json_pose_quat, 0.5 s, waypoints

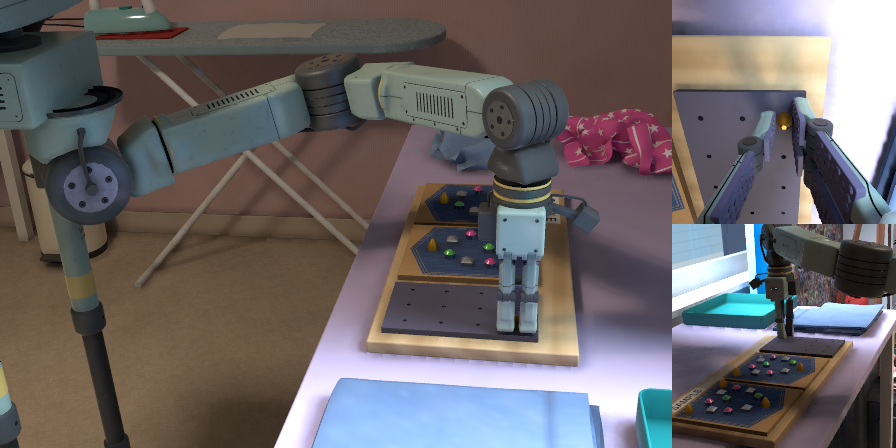R 797 -86 47, 0 0 -100, -3 -100 0, 15. Camera 761 -971 556, -18 90 -40, 98 17 -6
{"arm": {"position": [0.797, -0.086, 0.047], "rotation": [0.000, -1.000, 0.017, 0.001], "gripper": 0.015}}

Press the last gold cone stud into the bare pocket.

{"arm": {"position": [0.797, -0.073, 0.073], "gripper": 0.000}}
